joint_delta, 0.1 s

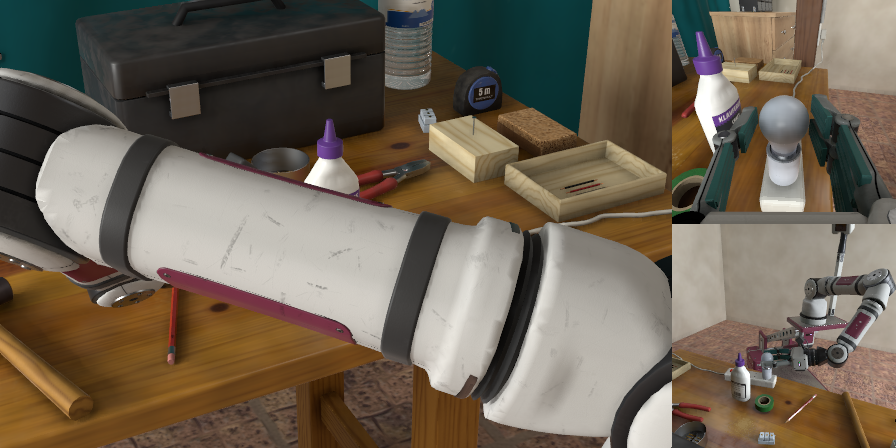R joints -9 74 -48 95 -39 52 -46, 661 -422 111, -52 -83 -19, -85 53 1, 52. Torso joints 372. Camera 342 460 634, 29 -82 -49, -94 -33 -2

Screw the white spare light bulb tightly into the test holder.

R497493499508497490500512
